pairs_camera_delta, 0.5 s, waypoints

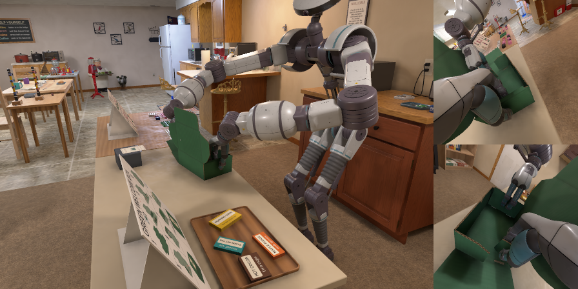R -149 60 1430, 1 94 34, 45 30 -84, 0, tips 25 46 153, 31 66 154, 6 59 150. L 7 90 1287, 0 93 36, 58 30 -76, 26, tips 22 -41 152, 30 -85 155, 6 -89 154. Base. Camera 586, -2 -94 -35

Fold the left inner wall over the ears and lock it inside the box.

R: position x=+0 y=+14 z=+4 rotation rx=+0.4 ry=+0.2 rz=-0.4 grip=+1 thumb thumb_x=+0 thumb_y=+30 thumb_z=-12 index index_x=-2 index_y=-17 index_z=-7 middle middle_x=+0 middle_y=-2 middle_z=-1 | L: position x=-2 y=+2 z=-1 rotation rx=+0.1 ry=+0.1 rz=+0.0 grip=-22 thumb thumb_x=+0 thumb_y=-7 thumb_z=-2 index index_x=-1 index_y=+10 index_z=-2 middle middle_x=+0 middle_y=+3 middle_z=-1 | base forward=+0 left=+0 turn_left=-0.1
